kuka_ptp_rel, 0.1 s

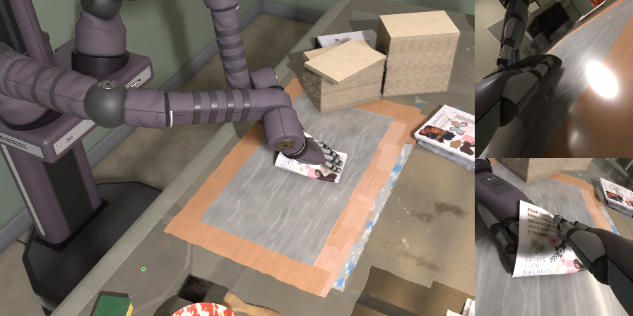R joints 6 87 58 48 -57 59 -25, 724 60 807, -25 0 -97, 46 88 -12, 32, tips 61 118 83, 27 159 109, 5 171 116, -18 161 111, -41 133 100. L joints -3 60 -19 109 -47 -51 5, 667 149 744, 31 -24 -92, -72 57 -39, 28, tips 61 -118 83, 27 -155 114, 5 -168 120, -18 -161 111, -41 -135 97. Torso joints 533. Camera 1140 -851 1748, -40 63 -66, 87 49 -6

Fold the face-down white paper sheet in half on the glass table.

R: PTP_REL {A1 -0.15, A2 0.06, A3 0.08, A4 -0.31, A5 0.01, A6 0.15, A7 -0.09}
R: GRIP(30.9)
L: PTP_REL {A1 -0.37, A2 -0.32, A3 -0.76, A4 1.20, A5 0.10, A6 -0.98, A7 -0.22}
L: GRIP(27.9)
L: SET_index({index_x -0.3, index_y -0.9, index_z -1.9})
L: SET_middle({middle_x 0.2, middle_y -1.1, middle_z -0.7})
L: SET_little({little_x 0.3, little_y -1.2, little_z -1.1})
SET_torso({t1 -1.0})
